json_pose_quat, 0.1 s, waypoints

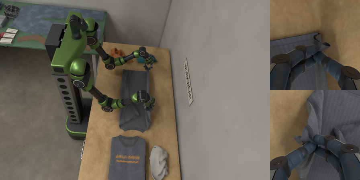R 620 -255 960, 8 0 -100, -95 -29 -8, 0, tips 0 -7 145, 12 6 147, -12 6 147. L 634 262 879, 8 0 -100, 97 -24 7, 0, tips 0 6 146, 12 -5 146, -12 -5 147. Base. Camera 373 -1094 2432, 7 57 -82, 99 2 10
{"right": {"position": [0.620, -0.255, 0.960], "rotation": [0.024, -0.802, 0.596, -0.032], "gripper": 0.000, "thumb": [0.000, -0.007, 0.145], "index": [0.012, 0.006, 0.147], "middle": [-0.012, 0.006, 0.147]}, "left": {"position": [0.634, 0.262, 0.879], "rotation": [0.023, 0.787, 0.616, 0.031], "gripper": 0.000, "thumb": [0.000, 0.006, 0.146], "index": [0.012, -0.005, 0.146], "middle": [-0.012, -0.005, 0.147]}, "base": [0.000, 0.000, 0.000]}

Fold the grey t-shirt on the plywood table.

{"right": {"position": [0.594, -0.255, 0.935], "rotation": [0.033, -0.801, 0.596, -0.041], "gripper": 0.001, "thumb": [0.000, 0.021, 0.128], "index": [0.012, -0.017, 0.134], "middle": [-0.012, -0.017, 0.134]}, "left": {"position": [0.625, 0.262, 0.870], "rotation": [0.035, 0.786, 0.615, 0.043], "thumb": [0.000, -0.023, 0.127], "index": [0.012, 0.017, 0.134], "middle": [-0.012, 0.018, 0.134]}, "base": [-0.001, 0.000, 0.000]}
